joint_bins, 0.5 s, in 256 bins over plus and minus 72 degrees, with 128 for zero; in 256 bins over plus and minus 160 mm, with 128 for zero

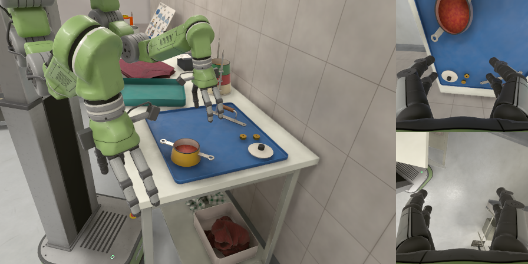R joints 41 -16 88 49 122 153 119, 426 -458 229, 14 1 -99, 74 -66 10, 126, tips 18 -74 147, 18 74 147, -18 74 147, -18 -74 147. L joints -27 -8 65 60 121 138 95, 508 4 166, 19 1 -98, -54 84 -9, 103, tips 18 59 147, 18 -60 147, -18 -60 146, -18 60 147. Torso joints 795. Base. Camera 615 -825 602, -14 83 -53, 98 20 6

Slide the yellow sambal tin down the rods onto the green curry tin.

128 128 128 128 128 128 128 255 128 128 128 128 128 128 128 128 128 128 128 128 113 137 118 116 135 129 140 209 128 128 128 128 128 128 128 128 128 128 128 128 128 128 128 128
